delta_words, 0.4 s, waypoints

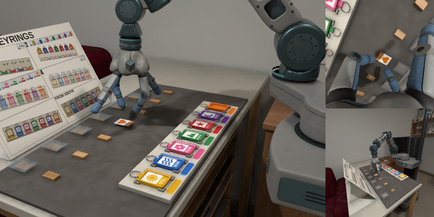R -94 363 872, -5 100 -7, -77 1 64, 39, tips 0 -29 157, 124 0 138, 0 30 158, -124 0 138. Camera 1276, 0 39 92, 100 0 0

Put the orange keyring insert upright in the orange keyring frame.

R left 16 down 15 near 2 tipnear 1 ccw 13 tipleft 1 open 1t500499500i500500500m500500500r500500500
